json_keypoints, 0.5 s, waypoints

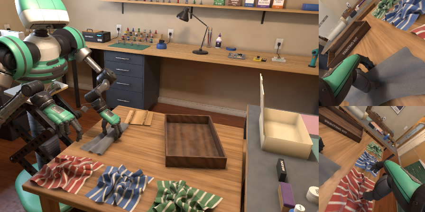R 450 -337 901, 9 0 -100, 100 2 9, 73, tips 15 3 124, 24 91 126, 6 91 125, -10 40 66, -22 39 59. L 484 -78 761, -1 0 -100, -100 0 1, 42, tips 15 -16 124, 23 -73 125, 6 -73 125, -10 -41 59, -22 -40 54. Base. Camera 1040 -1003 1425, -29 86 -42, 94 34 4
{"right": {"points": [440.0, -337.8, 1020.2, 403.9, -338.4, 896.7, 496.7, -336.3, 904.7], "thumb": [15.1, 2.7, 124.4], "index": [23.9, 90.7, 125.5], "middle": [6.2, 91.0, 125.5], "ring": [-10.2, 40.0, 66.0], "little": [-21.5, 39.5, 59.4]}, "left": {"points": [485.5, -77.6, 881.0, 453.4, -77.8, 761.3, 515.3, -77.9, 760.7], "thumb": [14.7, -16.2, 124.5], "index": [23.5, -73.0, 125.2], "middle": [6.0, -73.1, 125.5], "ring": [-10.0, -41.4, 59.1], "little": [-21.6, -40.3, 53.5]}, "base": [0.0, 0.0, 0.000]}

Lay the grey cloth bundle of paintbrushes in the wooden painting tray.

{"right": {"points": [439.6, -338.2, 1019.8, 403.9, -337.8, 896.2, 496.2, -335.1, 904.3], "thumb": [15.2, 3.3, 124.3], "index": [23.9, 90.3, 125.5], "middle": [6.1, 90.4, 125.4], "ring": [-10.3, 39.8, 65.5], "little": [-21.3, 39.5, 59.4]}, "left": {"points": [485.8, -76.6, 897.0, 465.8, -77.7, 777.3, 502.8, -78.0, 776.8], "thumb": [15.5, -33.4, 122.2], "index": [22.6, -63.9, 124.6], "middle": [5.9, -64.7, 123.8], "ring": [-9.9, -42.2, 59.0], "little": [-21.7, -41.1, 52.9]}, "base": [0.0, 0.1, 0.000]}
